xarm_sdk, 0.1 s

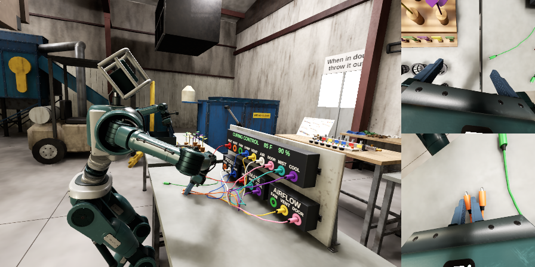R 356 -155 16, -45 20 -87, 39 92 1, 13. L 396 386 223, 36 -9 -93, -25 -97 0, 110. Base. Camera 77 -1038 469, 35 92 -16, 94 -35 5
right.set_servo_cartesian([356.0, -155.1, 16.1, 179.4, -29.6, 157.5])
right.set_gripper_position(101)
left.set_servo_cartesian([395.7, 386.1, 223.1, -179.8, -21.9, -14.8])
left.set_gripper_position(850)
base.move(0.0, 0.0, 0.0)

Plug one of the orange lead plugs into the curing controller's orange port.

right.set_servo_cartesian([356.9, -153.7, 21.1, 179.4, -29.6, 156.3])
right.set_gripper_position(1)
left.set_servo_cartesian([395.9, 386.1, 223.4, -179.8, -21.9, -14.8])
